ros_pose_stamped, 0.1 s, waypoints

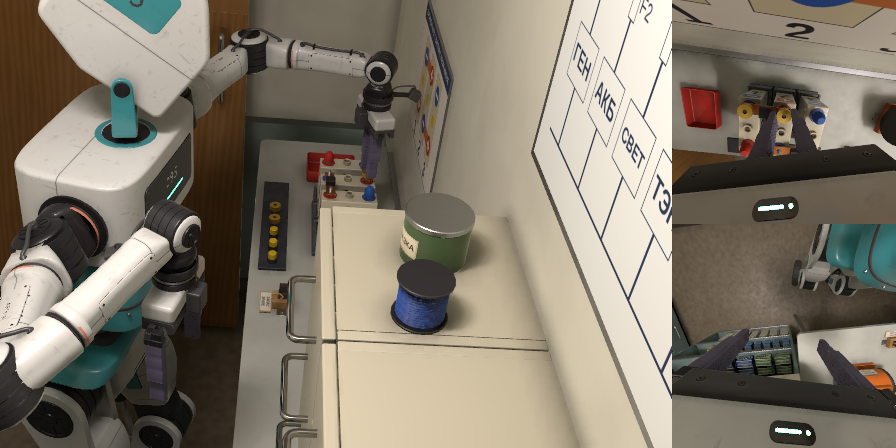R 261 -270 288, 0 0 -100, 0 100 0, 128. L 416 543 188, 0 0 -100, 50 -86 0, 26. Base. Camera 626 -1148 1253, -13 80 -59, 97 22 9
right_pose: {position: {x: 0.2613, y: -0.2697, z: 0.2881}, orientation: {x: 0.001, y: 1.000, z: 0.001, w: 0.000}}
right_gripper: {position: 0.1280}
left_pose: {position: {x: 0.4162, y: 0.5428, z: 0.1881}, orientation: {x: 0.965, y: 0.261, z: 0.002, w: 0.001}}
left_gripper: {position: 0.0265}
base: {forward: 0.0000, left: 0.0000, turn_left: 0.000}

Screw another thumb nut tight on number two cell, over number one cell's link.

right_pose: {position: {x: 0.2610, y: -0.2695, z: 0.2882}, orientation: {x: 0.001, y: 1.000, z: 0.001, w: 0.000}}
left_pose: {position: {x: 0.4162, y: 0.5427, z: 0.1880}, orientation: {x: 0.965, y: 0.261, z: 0.001, w: 0.000}}
left_gripper: {position: 0.0365}
base: {forward: 0.0002, left: 0.0001, turn_left: 0.001}
